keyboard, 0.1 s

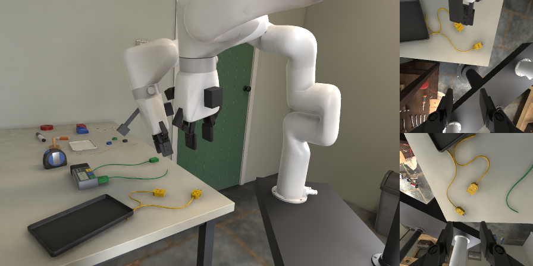R -95 227 683, 30 95 -2, -43 16 89, 46. L 7 150 548, 8 98 18, 71 -18 68, 46. Camera 382, 1 26 97, 100 -6 0

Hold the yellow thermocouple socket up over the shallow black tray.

R> a5 f10 s1 i3 e8 l1 L> d1 f9 w7 q10 l3
